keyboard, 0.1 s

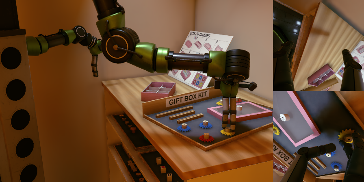R 299 363 942, 4 96 29, -14 29 -95, 32, tips 0 27 115, 12 89 139, -12 64 147. L -171 304 1514, 33 93 17, 74 -37 56, 126, tips 0 75 146, 12 -74 147, -12 -74 147. Base. Camera 413, -1 28 96, 100 3 0

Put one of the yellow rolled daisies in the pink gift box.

R> x1 index 0 -3 1 L> x1
